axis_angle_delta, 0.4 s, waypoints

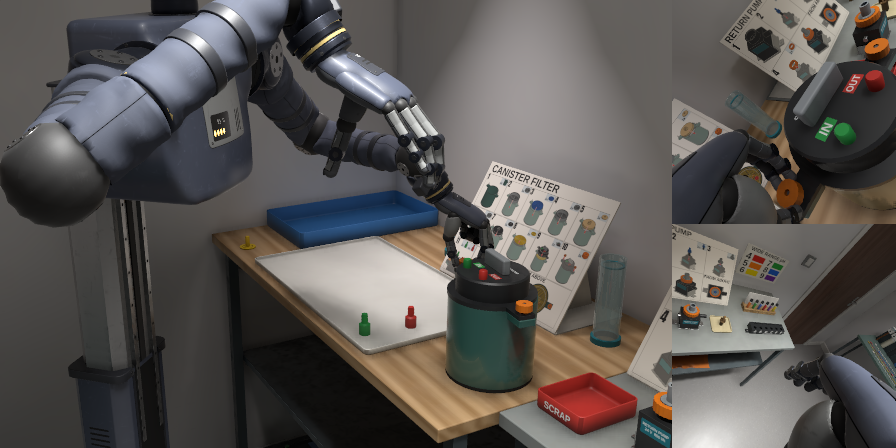R 448 -278 1362, 0 0 -100, 100 0 0, 96, tips 15 -12 123, 21 106 124, 4 106 125, -13 107 122, -28 104 102. L 458 336 1035, -1 1 -100, -99 -15 1, 20, tips 15 -28 125, 24 -64 125, 6 -63 125, -10 -41 57, -22 -41 52. Base. Camera 667 -1116 1578, -29 91 -31, 95 31 -1

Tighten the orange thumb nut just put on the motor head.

right position: 0.0 -0.1 0.0
left position: 0.0 0.0 0.1; rotation: -0.01 -0.02 -1.00 20.0; gripper: 0.6; thumb: 0.1 -0.9 -0.3; index: 0.0 0.4 -0.2; middle: 0.0 0.3 -0.1; ring: -0.1 -0.1 -0.1; little: 0.0 -0.1 -0.1
base: 0.0 0.0 0.0
